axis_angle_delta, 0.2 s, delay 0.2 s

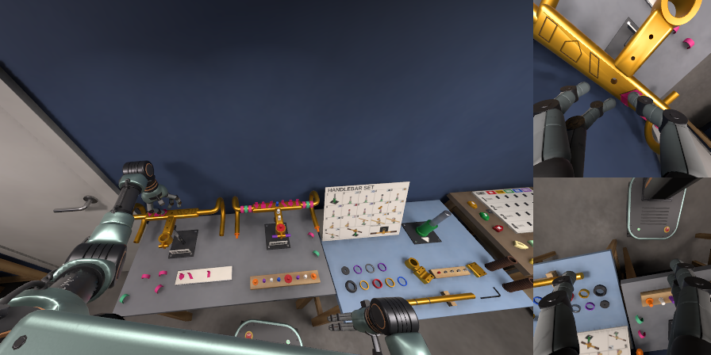R 203 -271 944, -2 2 -100, -6 100 2, 126, tips 0 -75 146, 12 74 147, -12 74 147. L 512 499 1018, -4 -1 -100, -75 67 3, 34, tips 0 17 145, 12 -52 147, -12 -16 147. Base. Head 6 47. Camera 129 8 1693, 68 7 -73, 11 -99 0

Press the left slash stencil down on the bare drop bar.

right position: 0.1 0.1 0.0; rotation: -0.56 0.83 -0.09 0.1; index: 0.0 0.0 0.0; middle: 0.0 0.0 0.0
left position: -0.7 -0.7 2.4; rotation: -0.74 -0.20 0.65 0.7; gripper: 4.0; thumb: 0.0 0.5 0.3; index: 0.0 0.0 0.0; middle: 0.0 0.0 0.0
base: 0.0 0.0 0.0
